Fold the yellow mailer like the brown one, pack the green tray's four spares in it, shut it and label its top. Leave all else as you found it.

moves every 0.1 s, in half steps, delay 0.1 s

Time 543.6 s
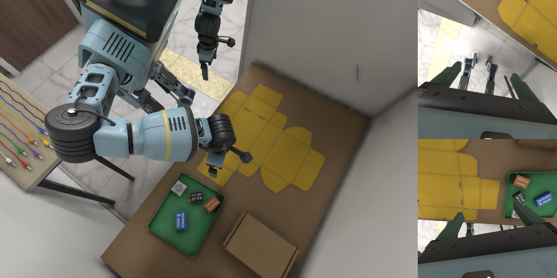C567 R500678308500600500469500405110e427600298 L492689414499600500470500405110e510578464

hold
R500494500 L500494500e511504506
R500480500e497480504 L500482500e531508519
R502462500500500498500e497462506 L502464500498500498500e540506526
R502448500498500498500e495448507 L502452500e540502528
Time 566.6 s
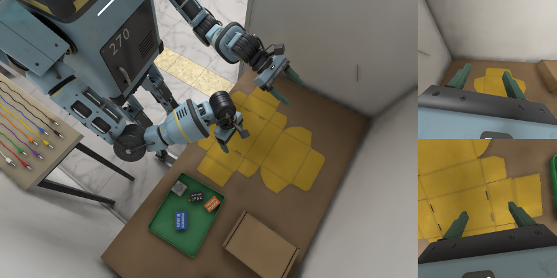C567 R515699334521597485442500419090e432660318 L564658356573546449437514423071e491667444

R505504519 L506574527515496535496
R505504517 L506574527515496537500
R507504517502500502500 L504574527515498537500
R507504519 L504574529515498535500
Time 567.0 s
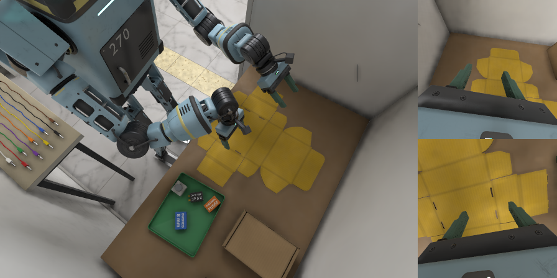C567 R516700338520597486442500419090e434660321 L565674362558569457437506423067e493665444

R507504519 L504572529515496535495
R505504519502500502500 L504570529515496535500
R505504519 L502570527513496534500
R507504517502500502500 L504570529513496534500
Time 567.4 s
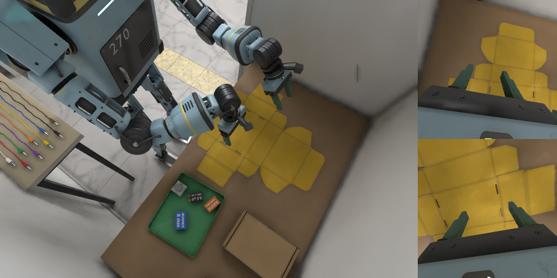C567 R518701342518598487442500419090e436660324 L566689368539586467438498421062e496662442

R505504517 L502566527513496532500
R504500511 L502540516509498520500
L499514506503500507497
R500500500 L500500500500500500497
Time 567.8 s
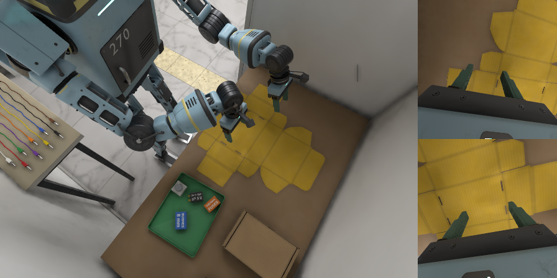C567 R519702345517598488442500419090e437660326 L566700373523594474441492420062e498658439

L500500500500500500500
hold
hold
hold
hold
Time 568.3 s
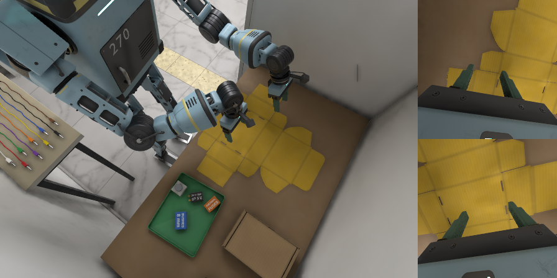C567 R519702345517598488442500419090e437660326 L566700373523594474441492420059e498658439

hold
R498500502
hold
R500500500
hold
R502504500 L502504498
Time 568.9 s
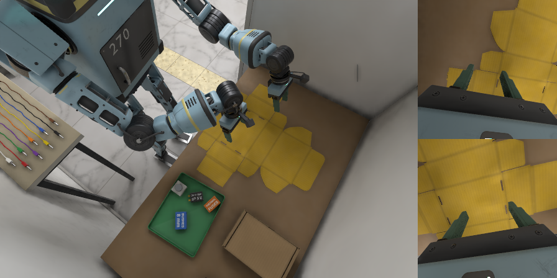C567 R519702345517598488442500419090e437660326 L566700373523594474441492420059e498658439

R512532504502500502500 L510530489
R521560507503500507500 L517558478
R521566507 L515566480
R514556504502500502500 L510554485
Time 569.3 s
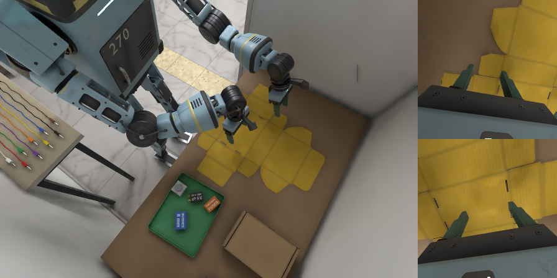C567 R522712346514598489442500419090e440659331 L569710369523594474441492420059e499655434

R504550501 L503548490
R500544502 L499542492
R500528500 L501526496
hold
